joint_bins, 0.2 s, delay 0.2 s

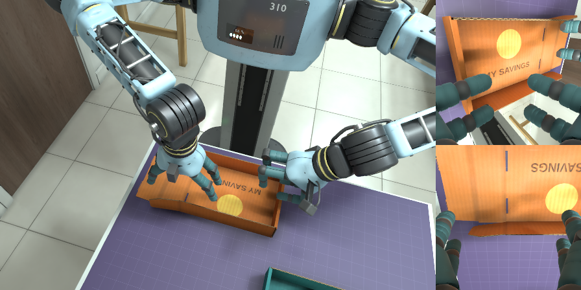R joints 115 19 -116 88 118 -77 -31, 480 -57 97, -5 0 -100, -1 100 0, 112, tips 19 -65 131, 19 66 131, -19 67 131, -19 -66 131. L joints 99 61 -101 114 -63 58 -46, 435 111 95, -1 -58 -81, 0 -81 58, 32, tips 19 25 111, 19 -23 110, -19 -23 110, -19 24 110. Torso joints 596. Base. Camera 787 74 677, -58 -13 -81, -28 96 5

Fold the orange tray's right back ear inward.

125 135 124 120 127 125 114 255 128 128 128 128 128 128 128 128 128 128 128 128 138 93 123 115 122 150 150 155 128 136 134 128 119 134 128 120 134 128 136 133 128 128 128 128
